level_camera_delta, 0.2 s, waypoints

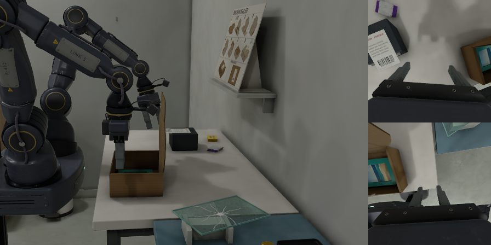R -162 343 1020, 0 100 0, 9 0 -100, 35. L -107 361 1556, 27 95 -14, -34 -4 -94, 101. Base. Camera 496, 1 22 98, 100 -3 0

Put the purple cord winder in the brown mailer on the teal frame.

R500500500500499500500 L469510496500510493500 B500500500
